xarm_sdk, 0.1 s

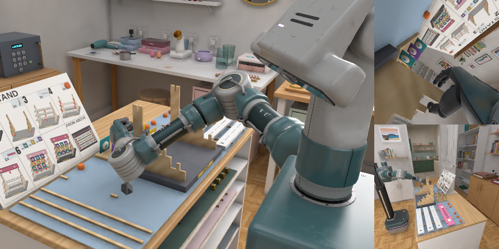R 614 -390 166, 0 -100 0, 100 0 3, 45, tips 14 17 124, 24 76 125, 6 77 125, -10 42 57, -22 40 52. Base. Camera 36 422 624, 41 -82 -40, -88 -47 4
arm.set_servo_cartesian([613.6, -390.4, 165.9, 81.7, 88.1, -8.3])
arm.set_gripper_position(395)
arm.move_thumb(14.4, 17.1, 124.3)
arm.move_index(23.7, 76.1, 125.3)
arm.move_middle(6.1, 77.2, 125.4)
arm.move_ring(-10.2, 41.6, 57.3)
arm.move_little(-22.0, 40.1, 52.0)
base.move(0.0, 0.0, 0.0)

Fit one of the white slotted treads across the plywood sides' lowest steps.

arm.set_servo_cartesian([613.6, -390.5, 166.1, 81.7, 88.1, -8.3])
arm.set_gripper_position(412)
arm.move_thumb(15.2, 15.8, 124.2)
arm.move_index(23.7, 77.5, 125.3)
arm.move_middle(6.1, 77.1, 125.3)
arm.move_ring(-10.2, 40.6, 61.3)
arm.move_little(-21.1, 39.2, 56.0)
